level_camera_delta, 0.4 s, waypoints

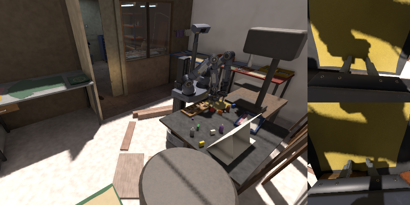R 668 943 1532, -1 100 0, 59 0 -80, 42. L 818 943 1643, 0 100 0, -60 0 80, 41. Base. Camera 1759, 0 51 86, 100 0 0

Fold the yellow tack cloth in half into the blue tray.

R501504500500500499490 L501503500500500500490 B500500500
